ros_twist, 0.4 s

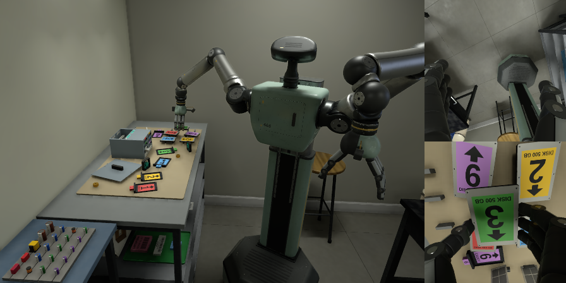R -92 -749 93, 4 -1 -100, 87 48 3, 61, tips 0 -39 145, 23 39 146, 0 39 147, -23 40 146. L 495 341 330, 0 0 -100, 0 -100 0, 126, tips 0 76 145, 23 -74 147, 0 -74 147, -23 -74 147. Base. Camera 1260 381 718, -77 -50 -39, -55 83 2

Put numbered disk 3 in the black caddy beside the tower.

right_twist: {linear: {x: 0.273, y: 0.035, z: -0.012}, angular: {x: -0.01, y: -0.08, z: 0.38}}
right_gripper: {position: 0.046}
right_thumb: {thumb_x: 0.000, thumb_y: 0.000, thumb_z: 0.000}
right_index: {index_x: 0.000, index_y: 0.000, index_z: 0.000}
right_middle: {middle_x: 0.000, middle_y: 0.000, middle_z: 0.000}
right_ring: {ring_x: 0.000, ring_y: 0.000, ring_z: 0.000}
left_twist: {linear: {x: 0.000, y: 0.000, z: 0.000}, angular: {x: 0.00, y: 0.00, z: 0.00}}
left_gripper: {position: 0.126}
left_thumb: {thumb_x: 0.000, thumb_y: 0.000, thumb_z: 0.000}
left_index: {index_x: 0.000, index_y: 0.000, index_z: 0.000}
left_middle: {middle_x: 0.000, middle_y: 0.000, middle_z: 0.000}
left_ring: {ring_x: 0.000, ring_y: 0.000, ring_z: 0.000}
cmd_vel: {linear: {x: 0.000, y: 0.000}, angular: {z: 0.000}}
